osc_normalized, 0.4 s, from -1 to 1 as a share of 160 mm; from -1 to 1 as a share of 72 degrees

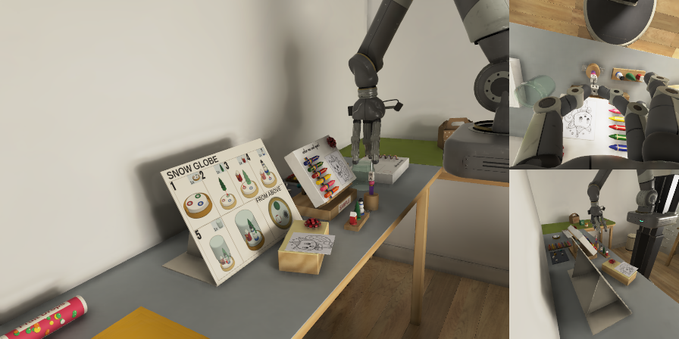R 425 -144 200, -9 -1 -100, -12 99 0, 10, tips 0 -17 175, 30 94 177, 0 16 177, -30 95 177. Camera 4 1113 518, 56 -79 -27, -82 -56 -6

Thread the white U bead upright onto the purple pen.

[-0.002, -0.008, -0.119, 0.000, 0.000, 0.000, 1.00, 0.000, 0.000, 0.000, 0.000, 0.000, 0.000, 0.000, 0.000, 0.000, 0.000, 0.000, 0.000]
